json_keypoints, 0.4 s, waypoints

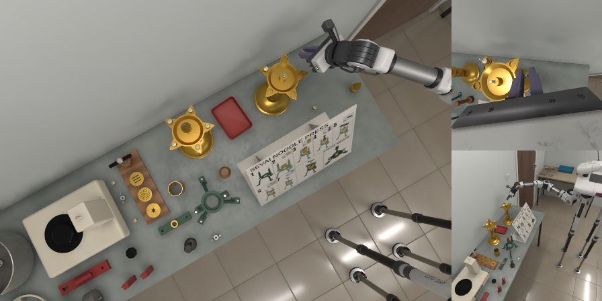R 973 185 1085, 54 22 -81, 33 -94 -3, 13. Base. Camera 729 599 2056, 9 -5 -99, -48 -88 0
{"arm": {"points": [908.8, 158.3, 1182.5, 968.1, 199.9, 1085.4, 978.9, 169.2, 1084.3]}, "base": [0.0, 0.0, 0.000]}

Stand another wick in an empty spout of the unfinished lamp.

{"arm": {"points": [910.1, 195.9, 1191.0, 967.4, 234.2, 1091.7, 976.6, 206.9, 1090.7]}, "base": [0.0, 0.2, 0.000]}
